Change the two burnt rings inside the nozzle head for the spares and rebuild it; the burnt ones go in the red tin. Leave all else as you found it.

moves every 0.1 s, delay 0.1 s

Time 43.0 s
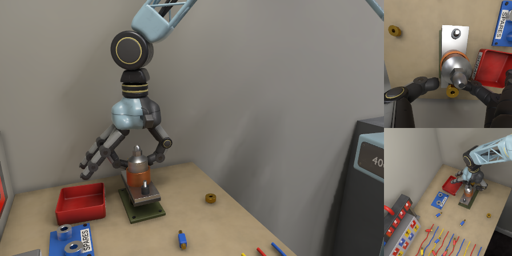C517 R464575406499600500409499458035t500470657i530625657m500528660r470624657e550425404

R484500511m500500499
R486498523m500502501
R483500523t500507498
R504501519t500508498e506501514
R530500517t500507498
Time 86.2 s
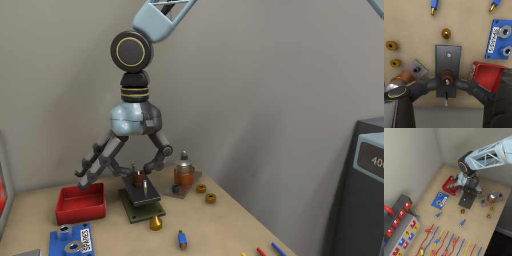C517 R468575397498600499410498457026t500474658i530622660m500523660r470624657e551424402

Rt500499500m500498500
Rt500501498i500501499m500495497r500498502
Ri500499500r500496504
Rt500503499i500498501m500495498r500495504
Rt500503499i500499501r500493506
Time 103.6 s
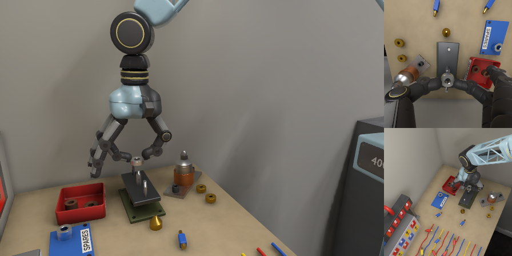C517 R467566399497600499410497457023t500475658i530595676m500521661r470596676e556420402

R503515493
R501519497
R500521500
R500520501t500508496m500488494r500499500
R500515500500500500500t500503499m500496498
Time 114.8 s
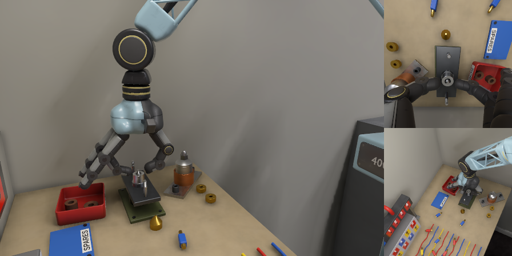C517 R468574396497600499409497458029t500473658i530620661m500525660r470619662e553423402

R506483490i500503497r500503497
R511486480r500502498e512489492
R517498468
R522511460500499499500
R521522461
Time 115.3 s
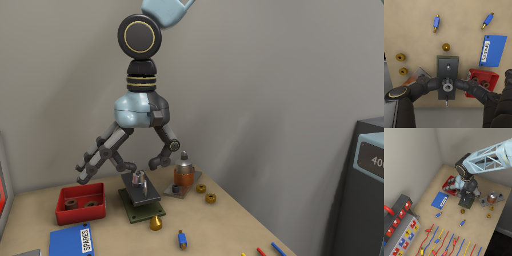C517 R474569386497600499409497458026t500474658i530624657m500524660r470624657e558418398

R516526468
R511527480
R506524489
R503518495
R501511499
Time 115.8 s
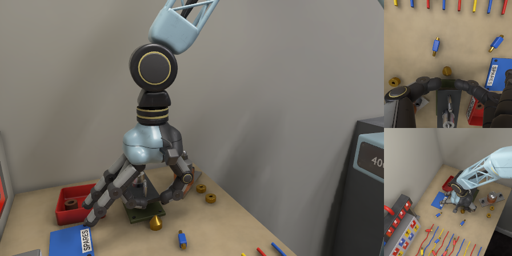C517 R480582374498600499410498457026t500474658i530624657m500524660r470624657e552420391

R500505500
hold
hold
hold
R501505499
R501510499500500501500
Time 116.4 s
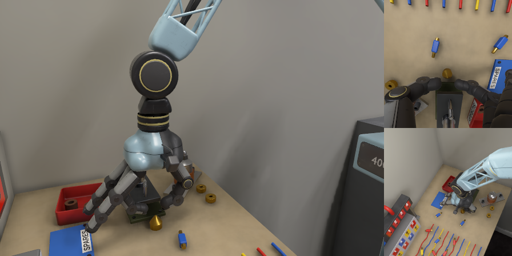C517 R480584374498600499410497457026t500474658i530624657m500524660r470624657e550421391

R500515499
R499516500
R500513500
R500509500
hold
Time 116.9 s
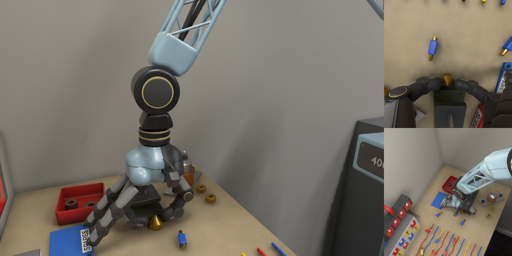C517 R481591374497600499410497457026t500474658i530624657m500524660r470624657e546425391

hold
Rt500499500m500498500
Rm500495500
R500500500m500495500
Rm500495500
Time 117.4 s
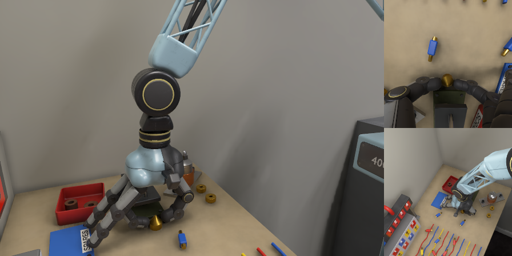C517 R480592374497600499410497457024t500474658i530624657m500521660r470624657e545425391

Rt500501499m500499499
Rt500504498i500498502m500495497r500498502
Ri500495505r500495505
Ri500494505r500494505
Rt500503499i500494505m500496499r500496503
R500498500i500497502
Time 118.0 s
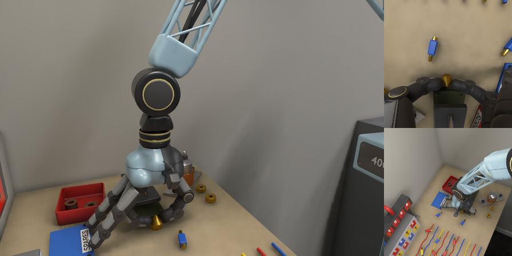C517 R481592374497600499410497457020t500475657i530621660m500518659r470620661e545425391

R500497500i500496503r500502498
Rt500503499m500496499
Rt500504499i500496503m500495498
Rt500505499i500496503m500494498r500504497
Rt500505498i500496503m500493497r500503498
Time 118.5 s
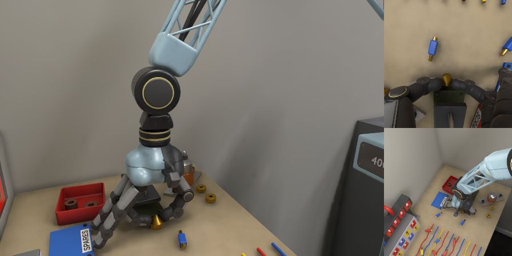C517 R480591374497600499410497457019t500476658i530615665m500518660r470614666e546425391

R500498500t500506498i500495503m500492496r500502498
R500490500500500499500m500490495
R500479500t500507497i500496502r500499501
R499460502i500496503m500489495r500495504
R498445506t500508496i500495503m500488494r500493505
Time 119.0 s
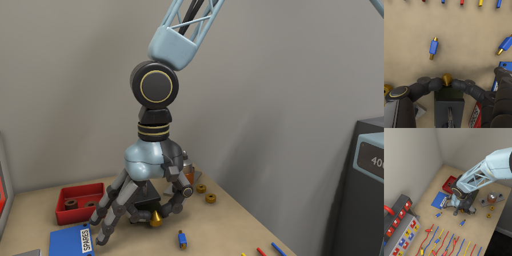C517 R480587374498600499410497457018t500476658i530609669m500518660r470615665e548423391

R493440514i500495503m500487494r500497502
R488449524e527486510
R481472536t500509496i500495502m500486493r500498501e509499518
R477494543t500510495i500495503m500485492r500495503e493510522
R478507540t500511495i500494503m500484492r500494504e486514521
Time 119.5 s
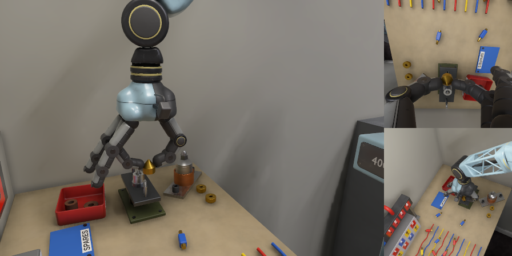C517 R475562383497600499410497457018t500476658i530603672m500518661r470611668e562414395

R483509532i500495502r500494504e487513517
R490506522
R493504514
hold
R499500501
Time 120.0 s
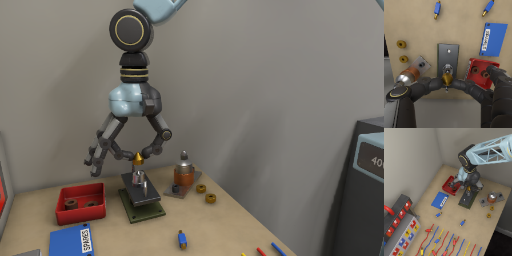C517 R467565398498600499410498457018t500477659i530595675m500518661r470603673e557420403

Ri500499501m500483491
hold
hold
R501500498500501500500
R501501496
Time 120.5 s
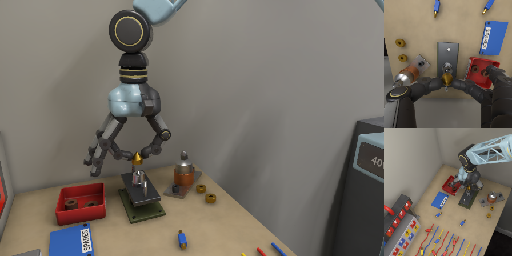C517 R467565399498600499410498457018t500477659i530595676m500518661r470603673e557420403

R502502495
R502503496
R501504498
R500505499
R500506500
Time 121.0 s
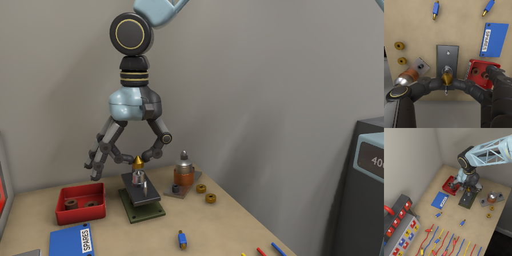C517 R467567397498600499409498458018t500477659i530594676m500518661r470603673e556420402

R500506500
R500506500
R500506500
R501504500
R500500500
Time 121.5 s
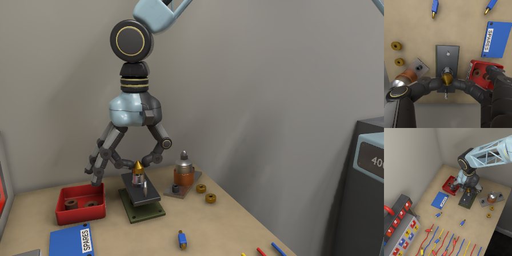C517 R467570397498600499409498458018t500477659i530594676m500518661r470603673e554421402

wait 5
R500499500500500501500t500508496m500486493
Rt500503499m500495498
Rt500499500m500501500
hold
Rt500499500
Rt500498500m500502500
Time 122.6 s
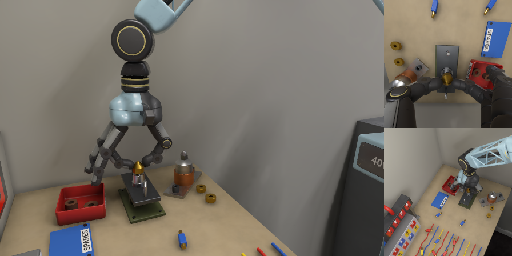C517 R467570397497600499409497458019t500476659i530594676m500518661r470603673e555421402

Rt500496499i500514493m500505499r500510494
Rt500493499i500520489m500508499r500512492
R502501498501500499500i500524485m500508499
R503504495501499498500t500497500r500512490
R504507492501499497500i500511491r500512490
R505510491i500506494
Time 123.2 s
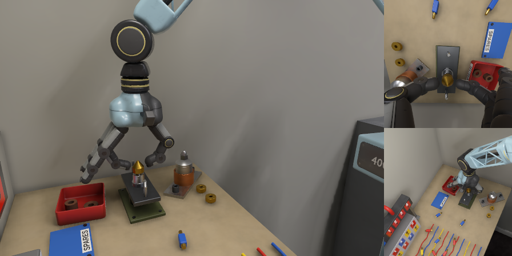C517 R468570396498600500410498457034t500470658i530618663m500527660r470612667e554421401

R509509494i500504496
R517505499i500503498r500507494
R515501506
R502500514
R491500522r500503497
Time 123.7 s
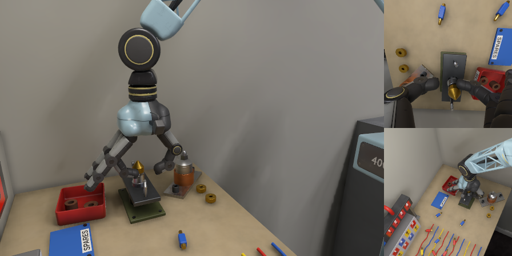C517 R474574394500600500410500457036t500470658i530625657m500529661r470622660e555421400

R492500530m500495499
R489500523m500491498
R474500502m500489497r500503497
R469500484m500494498
R487501478m500500499
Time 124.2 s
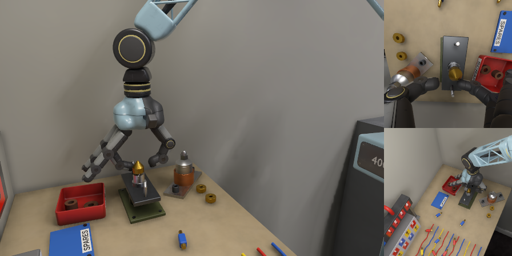C517 R466574402500600500410500457034t500470658i530625657m500527660r470622660e551425404

R506499478m500502501
R509499471t500502499
R511500474
R525500494t500508497m500501500
R530500515t500508497
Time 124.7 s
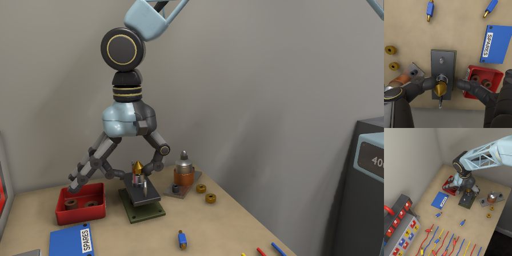C517 R466574391500600500410500457039t500465659i530625657m500527660r470622659e550424399

R513499524t500502499
R495501525e500505516
R492501530t500499501m500496499e499507518
R490501524t500499501m500493498
R474500503m500490497
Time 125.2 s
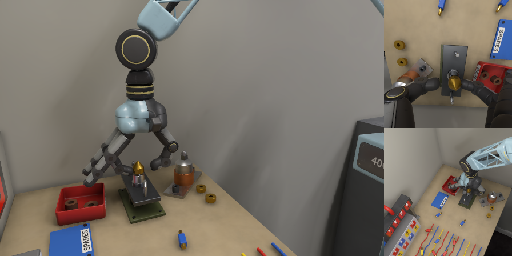C517 R471574401500600500410500456041t500471657i530625657m500535662r470622659e554422403

R469500483
R487501477m500499500
R506499477m500501501
R510499470
R512501474t500504498
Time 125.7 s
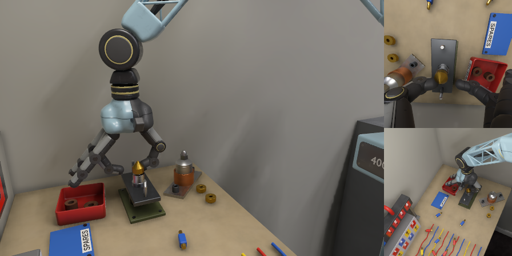C517 R464574397501600500410501457036t500467659i530624657m500526660r470622659e549425402

R524500494t500507497m500501500
R530500515500500500500t500507497
R513499524t500502500
R495501524
R491501530t500499501m500496499
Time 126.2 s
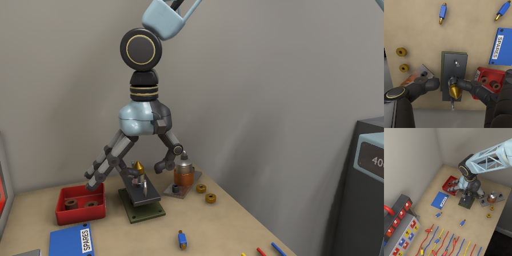C517 R473574395499600500410499456037t500471657i530624657m500531661r470622659e554421400

R490501525m500493498
R475499504m500491497
R470500484
R487501476m500499500
R505500476m500501501e501496491
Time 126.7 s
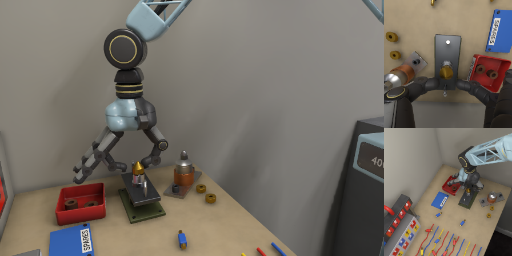C517 R463574400500600500410500457033t500470658i530624657m500526659r470622659e549426403

R509499470
R512500475t500504498
R525500494t500508497
R530500515t500507497
R513499524t500502499
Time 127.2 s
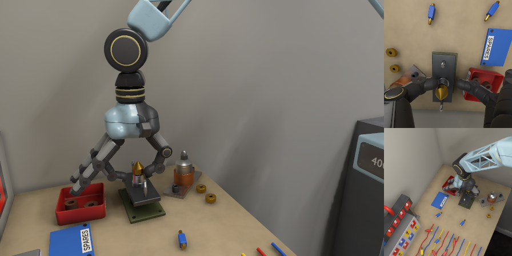C517 R469574391500600500410500456035t500469658i530624657m500527660r470622659e552422399

R495500524
R491501530t500499501
R489501524m500492498
R474500503m500490497
R470500484m500495498
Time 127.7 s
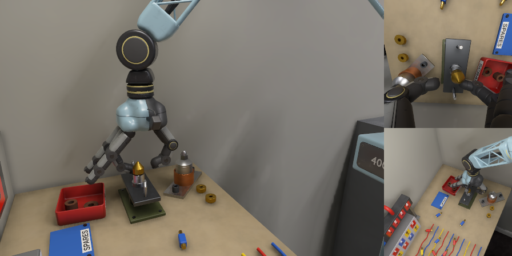C517 R470574403500600500410500457037t500471658i530624657m500530661r470622659e553423404

R487501476m500500499
R506500476m500501500
R509500470m500502501
R512500475
R525500494t500508497e516488498
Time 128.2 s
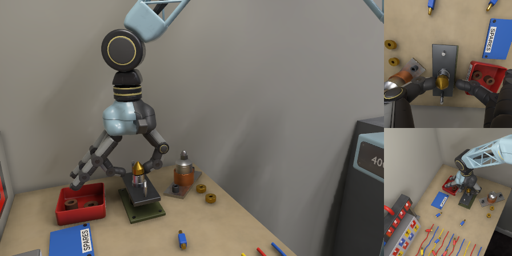C517 R466574394501600500410500457039t500464660i530624657m500527660r470622659e549425400

R530500515t500508497e518489507
R513499524t500503499e509497512
R495500524t500500501e499504513
R492501529t500499501e498506514
R498501528m500492497
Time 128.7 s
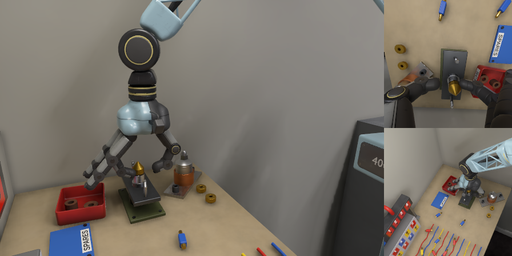C517 R471574397500600500410500456040t500472657i530624657m500534662r470622659e554422402

R501500516t500499500m500489497
hold
R500500498m500499500
R500500499
Rm500502501
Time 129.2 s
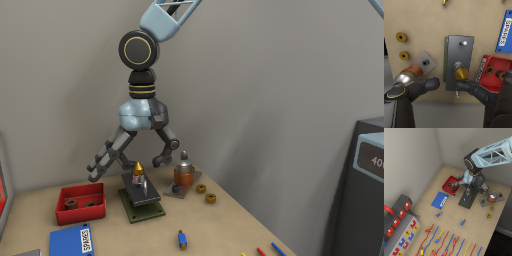C517 R471574405500600500410500457031t500471658i530624657m500525659r470622659e554423406

R497500499
R482500492
R466500483m500501500
R476500478
R498500478
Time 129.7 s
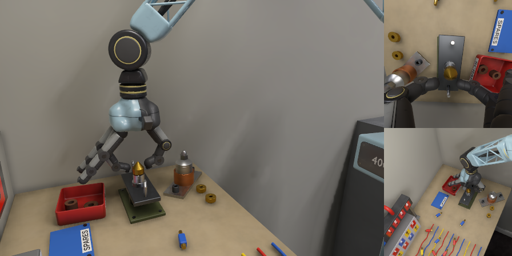C517 R464574401500600500410500457033t500470658i530624657m500527660r470622659e549426404

R510499475
R509500469
R518500482t500507498
R530500505t500510497
R524500522500501500500t500506498
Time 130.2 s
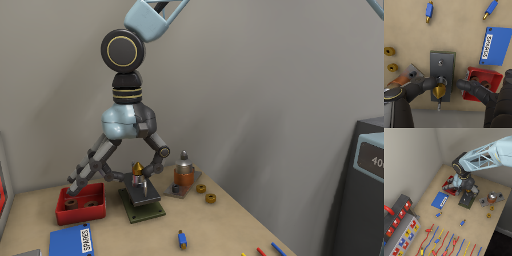C517 R467575390500600500410500456038t500466659i530624657m500528660r470622659e550423399

R502499524t500501500
R491501526
R493501530m500494498e499507517
R488500516t500499500m500492498
R478499494m500493498
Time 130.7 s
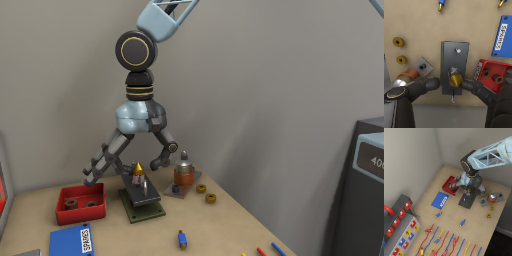C517 R470575402500600500410500457038t500471658i530624657m500532661r470622659e553423404

R481501479m500498500
R494500476m500501500
R502499475
R502500473
R510500484t500505498
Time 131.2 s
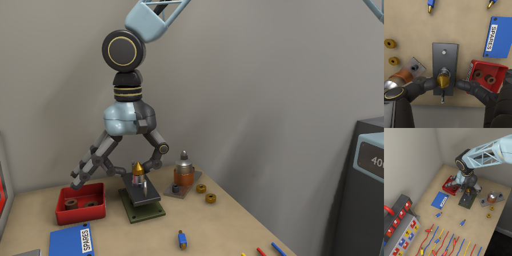C517 R465575396500600500410500457038t500466659i530624657m500527660r470622659e549425401

R520500502t500508497
R518500518t500506498
R506499523t500502500
R498500525t500500501
R498500526
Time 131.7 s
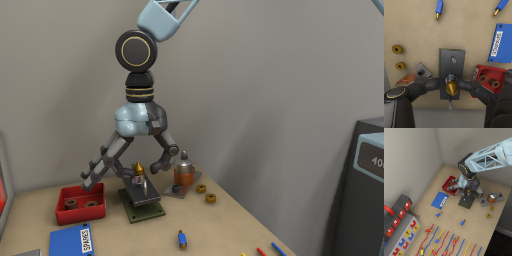C517 R471575396499600500410500457036t500471657i530624657m500530661r470622659e553422401

R489500514t500499500m500494499
R478500495
R481501481m500498500
R495500477e495501493
R503499476m500501500
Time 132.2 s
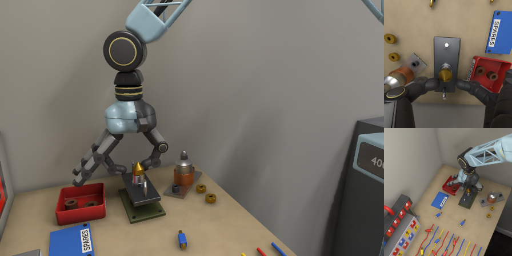C517 R464575399500600500410500457033t500471658i530624657m500527660r470623659e549426403

R503500474
R509500484t500505499
R520499501t500508498
R518500518
R506500524t500501500
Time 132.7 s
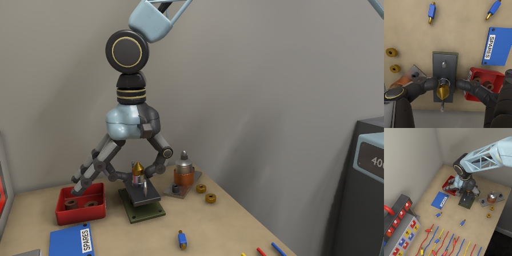C517 R469575392500600501410500457035t500469658i530624657m500528660r470623659e551423399

R498500525
R498500526t500499500m500497499
R489500513m500494499
R478500496m500494498
R481501482m500498500
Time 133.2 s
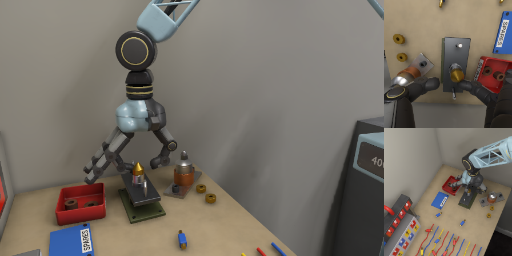C517 R469575403500600500410500457035t500470658i530624657m500529660r470623659e552424405

R495500477
R503499476m500501500
R503500473
R510500484
R520500501t500508498
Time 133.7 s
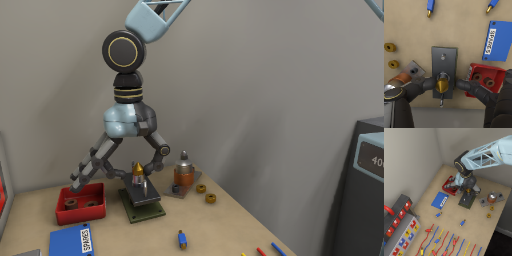C517 R466575393500600500410500457040t500464660i530624657m500527660r470623659e549425400

R517500517
R505500523t500502499
R498500525
R498500525t500499500
R490499514m500495499
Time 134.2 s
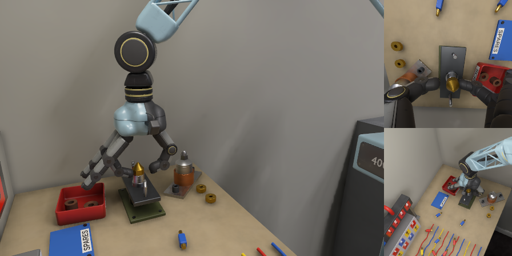C517 R470575399500600500410500457037t500471657i530624657m500532661r470623659e552423402

R478500496m500494499e488510503
R481501482m500498500
R495500477
R503499475m500501500
R503500473
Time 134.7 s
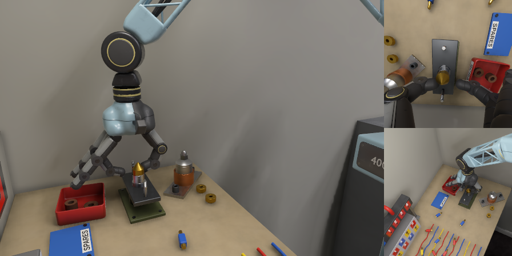C517 R464575398500600500410501457035t500469658i530624657m500527660r470623659e549426402

R509500485
R519499503500499500500t500507498
R517499518500493500500t500505499
R505500523500486500500t500502500
R493500513500482500500
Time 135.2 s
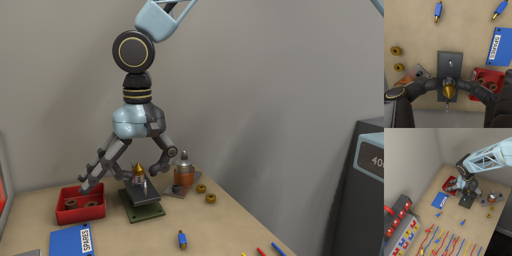C517 R471575394500600500412500453034t500470658i530624657m500528660r470623659e552422401

R489499502500482500500t500499500
R492499496500488500500m500497499
hold
hold
hold
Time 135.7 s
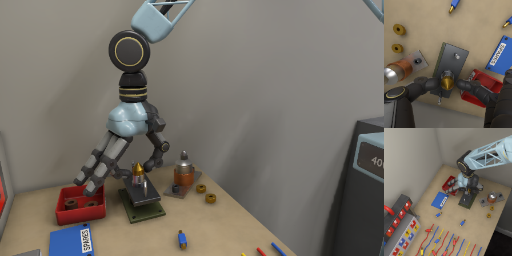C517 R467575397500600500425500434034t500470658i530624657m500528660r470623659e551425405

Rt500503500m500497500r500502498
R500501501t500504500m500495500
Rt500504500
Rt500504500m500495500
Rt500503500m500495500
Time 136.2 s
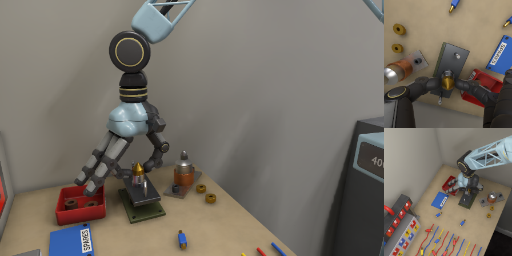C517 R467575397500600500425500434028t500473658i530624657m500524660r470622659e551425405

Rt500503500m500495500
Rt500499500m500499500
R501500500500501500500t500507496i500498501m500487493r500501499
R501500500500509500500t500515491i500495504m500475484r500498502
R500499500500517500500t500521487i500493506m500466476r500494505
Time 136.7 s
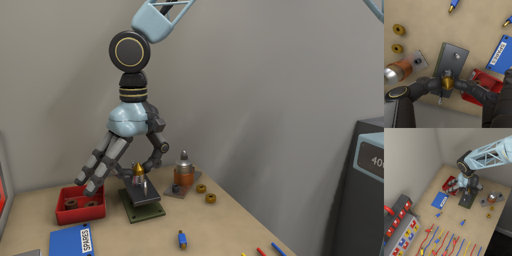C517 R467575397500600500424500435021t500476658i530623658m500520660r470621660e551425405

R500499500500521500500i500492506r500492506
R500498500500522500500t500521488i500492506m500466478r500491506
R500498500500522500500i500492506r500494504
R500498500500522500500i500492505r500498501
R500499500500522500500i500492505
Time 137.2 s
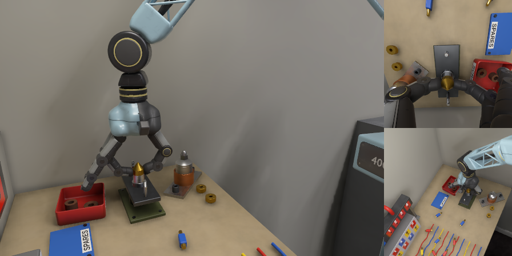C517 R468575397500600500405500469019t500477657i530612667m500519659r470606672e550424400

R500499499500522500500i500492505m500467477r500503498e499499493
R500499499500522500500t500522487i500492505
R499499499500521500500i500492505
R499499499500513500500
R499499498500505500500
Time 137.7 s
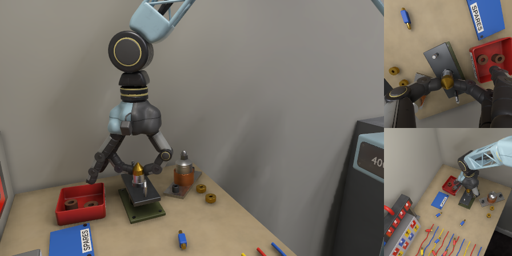C517 R468575398500600500400500507019t500477658i530600674m500518659r470604673e550423396

hold
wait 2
Rt500512494m500482490r500502499
R499498498t500501500m500499500r500501500
Rt500499500m500500501
Rm500501500r500499500
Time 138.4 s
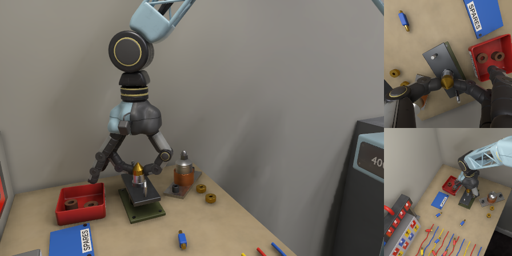C517 R468575398500600499400500509019t500476658i530598675m500518660r470605672e550423396

Rt500499499
Ri500502499m500501499r500502499
Rt500496499i500503498m500505499r500506496
Rt500494499i500514491m500509499r500516490
R499500501501497500500t500494499i500515490r500512492
